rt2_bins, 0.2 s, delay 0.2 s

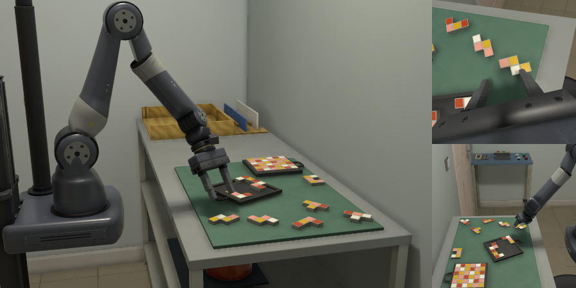R 451 -71 79, 29 -47 -84, -84 -54 1, 61. Base. Camera 170 -1378 588, 19 94 -27, 98 -20 -1

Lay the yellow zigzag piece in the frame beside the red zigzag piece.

0 123 119 125 130 128 126 114 128 128 128
